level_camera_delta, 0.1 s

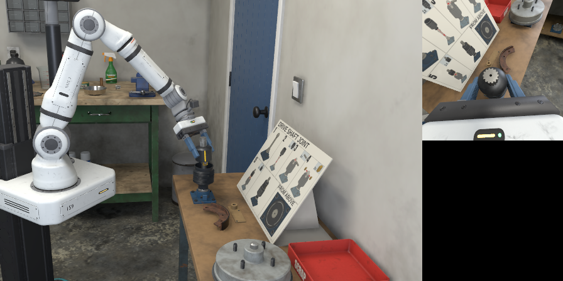R -8 474 1352, 49 73 -48, -75 6 -66, 58. Camera 648, 1 30 95, 100 -4 0

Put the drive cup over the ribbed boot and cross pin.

R501501501499500503490
